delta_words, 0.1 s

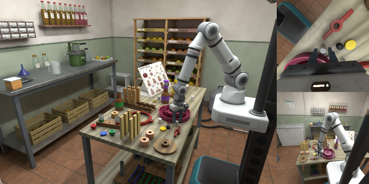R 259 601 1046, 0 100 0, -92 0 -40, 36. Base. Camera 647, 0 35 93, 100 0 0

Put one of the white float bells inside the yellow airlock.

R right 0 close 16
